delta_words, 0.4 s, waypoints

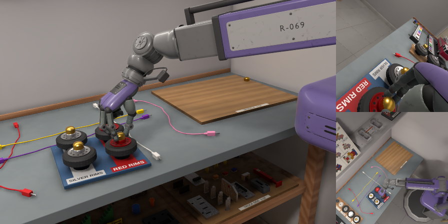R -136 370 785, 1 100 0, -83 1 -56, 16, tips 15 31 121, 24 63 122, 6 62 122, -8 29 71, -16 30 61. Base. Camera 447, -1 37 93, 100 3 0

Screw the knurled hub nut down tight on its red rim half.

R left 1 cw 48 close 15t503517494i499493498m500494497r500499495l500500497
